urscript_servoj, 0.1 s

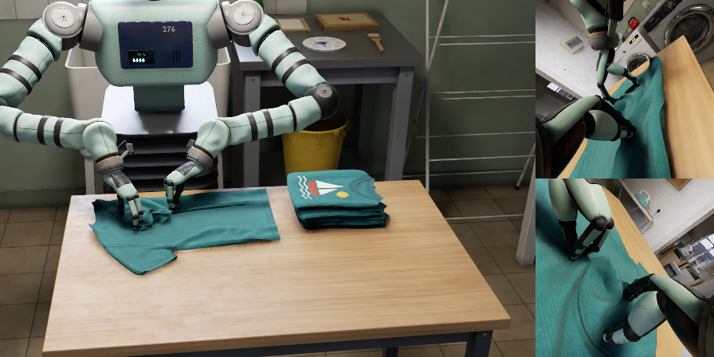R joints 51 45 -61 111 52 -72 66, 474 -75 16, 1 0 -100, 86 51 1, 60, tips 13 3 104, 18 76 105, 3 76 106. L joints 52 47 -70 117 38 -50 57, 427 28 16, 14 -16 -98, -63 75 -21, 0, tips 11 -39 105, 18 -41 105, 2 -37 105. Torso joints 240. Base. Camera 2079 33 941, -88 12 -46, 12 99 2
servoj([0.8954, 0.7787, -1.0657, 1.9306, 0.9152, -1.2622, 1.1583]) # right
rq_move(66) # right
set_thumb([0.013, 0.003, 0.104]) # right
set_index([0.018, 0.076, 0.105]) # right
set_middle([0.003, 0.076, 0.106]) # right
servoj([0.9003, 0.8268, -1.2254, 2.0392, 0.6576, -0.8812, 0.9878]) # left
rq_move(255) # left
set_thumb([0.011, -0.039, 0.105]) # left
set_index([0.018, -0.041, 0.105]) # left
set_middle([0.002, -0.037, 0.105]) # left
set_torso([0.240])
set_base([0.000, 0.000, 0.0000])

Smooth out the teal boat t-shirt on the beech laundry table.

servoj([0.8824, 0.7789, -1.0570, 1.9427, 0.9005, -1.2969, 1.2123]) # right
rq_move(42) # right
set_thumb([0.013, -0.002, 0.104]) # right
set_index([0.018, 0.080, 0.105]) # right
set_middle([0.004, 0.079, 0.106]) # right
servoj([0.8997, 0.8257, -1.2263, 2.0353, 0.6567, -0.8786, 0.9862]) # left
set_thumb([0.014, -0.056, 0.097]) # left
set_index([0.016, -0.028, 0.099]) # left
set_middle([0.004, -0.032, 0.102]) # left
set_base([0.000, 0.000, -0.0001])
